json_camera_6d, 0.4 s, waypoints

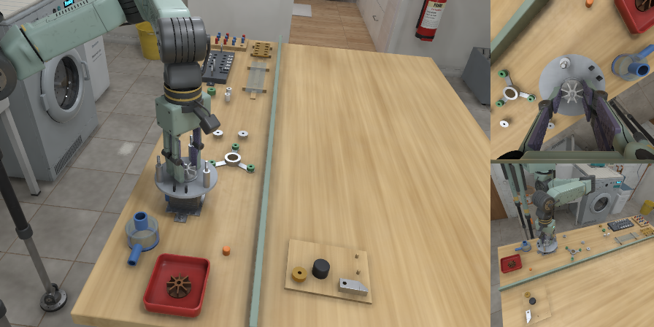R -115 2 765, -6 80 60, -72 38 -58, 36. Camera 1413, 6 -79 -60
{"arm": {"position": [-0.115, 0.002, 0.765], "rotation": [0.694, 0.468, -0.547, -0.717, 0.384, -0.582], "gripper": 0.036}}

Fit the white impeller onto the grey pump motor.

{"arm": {"position": [-0.115, 0.003, 0.765], "rotation": [0.694, 0.467, -0.548, -0.717, 0.384, -0.582], "gripper": 0.048}}
